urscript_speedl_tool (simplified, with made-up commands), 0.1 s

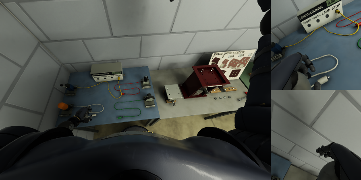R 125 121 483, 0 100 0, 0 0 100, 96, tips 15 -12 123, 21 106 124, 4 106 125, -13 107 122, -28 104 102. L -337 702 161, 19 98 5, 21 1 -98, 16, tips 17 -25 106, 17 -69 108, 6 -43 74, -10 -40 66, -22 -39 60. Base. Head 0 62. Camera 743, 0 88 47, 100 0 0

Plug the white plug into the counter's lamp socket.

right: speedl(in_tool([0.000, 0.000, 0.000, 0.00, 0.00, 0.00]), a=5)
right: rq_move(0)
right: set_thumb([0.000, 0.000, 0.000])
right: set_index([0.000, 0.000, 0.000])
right: set_middle([0.000, 0.000, 0.000])
right: set_ring([0.000, 0.000, 0.000])
right: set_little([0.000, 0.000, 0.000])
left: speedl(in_tool([-0.014, -0.004, 0.070, -0.01, 0.00, 0.04]), a=5)
left: rq_move(224)
left: set_thumb([0.000, 0.000, 0.000])
left: set_index([0.000, 0.000, 0.000])
left: set_middle([0.000, 0.000, 0.000])
left: set_ring([0.000, 0.000, 0.000])
left: set_little([0.000, 0.000, 0.000])
set_base([0.000, 0.000, 0.00])
set_head([0.00, 0.00])
